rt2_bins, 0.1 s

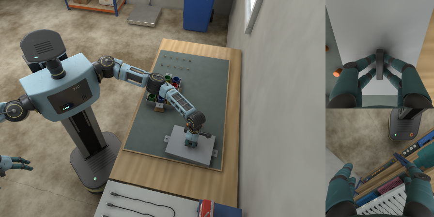R 297 -370 232, 0 0 -100, 0 100 0, 112, tips 19 -66 131, 19 66 131, -19 66 131, -19 -66 131. L 598 397 57, 0 0 -100, 54 -84 0, 9, tips 18 13 130, 19 -13 131, -19 -13 131, -19 13 131. Base. Camera 949 -100 1135, -47 39 -80, 63 78 1

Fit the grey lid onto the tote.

0 128 128 128 128 128 128 0 128 128 128 128 128 128 128 128 128 128 128 128 127 129 132 128 128 128 255 128 128 128 128 128 128 128 128 128 128 128 128 128 128 128
